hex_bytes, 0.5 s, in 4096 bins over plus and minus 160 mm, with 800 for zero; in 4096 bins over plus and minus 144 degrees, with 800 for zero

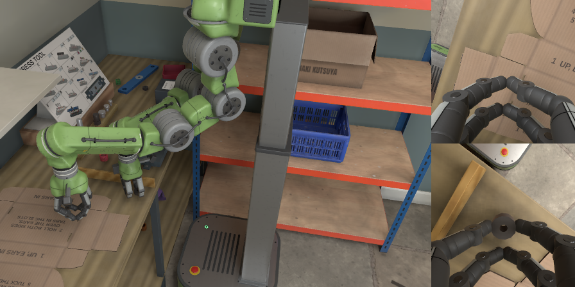R -253 952 943, 0 100 0, 45 0 -89, 22, tips 19 -18 146, 18 20 146, -18 5 145, -18 -6 145. L -364 835 745, -1 100 0, -97 -1 -23, 0, tips 18 10 146, 18 -3 146, -18 -6 146, -18 7 146. Base. Camera 985, 2 62 79, 100 -3 0

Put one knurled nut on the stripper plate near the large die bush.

A305685A37FF800660F148008008008008008008008008008008008007FD7FD7FE800800800FFF800800800800800800800800800800800800800800800
